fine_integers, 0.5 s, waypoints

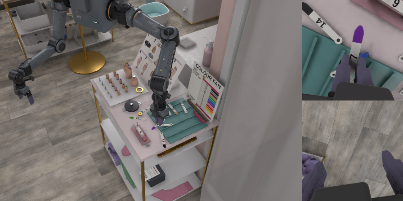R 526 -261 697, 0 0 -100, 0 -100 0, 94. L 365 667 852, 0 0 -100, -23 -97 0, 13. Base. Camera 1297 1164 2097, -60 -36 -71, -51 86 0
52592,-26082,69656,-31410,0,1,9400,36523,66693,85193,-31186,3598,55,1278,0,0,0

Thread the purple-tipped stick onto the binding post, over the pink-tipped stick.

52586,-26080,69658,-31405,-1,0,9400,41073,61956,86687,-29933,-9550,7,0,0,3,4
